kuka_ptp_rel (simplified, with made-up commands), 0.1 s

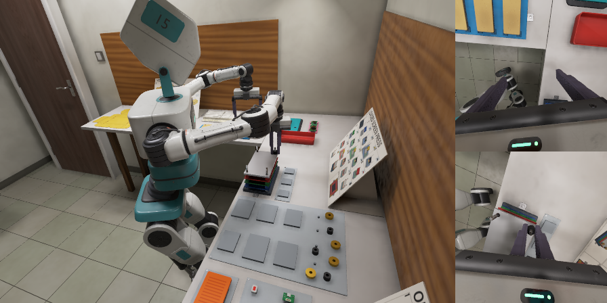R joints 97 -1 -97 67 -81 86 -12, 492 53 911, 0 0 -100, 98 -19 0, 18. L joints 94 65 -79 111 97 -103 -55, 410 309 980, 0 0 -100, 97 -22 0, 122. Torso joints 327. Base. Camera 226 -939 1516, 4 86 -50, 99 -10 -9

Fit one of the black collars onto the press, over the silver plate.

R: PTP_REL {A1 0.02, A2 0.04, A3 0.01, A4 0.10, A5 -0.01, A6 -0.02, A7 0.07}
R: GRIP(32.0)
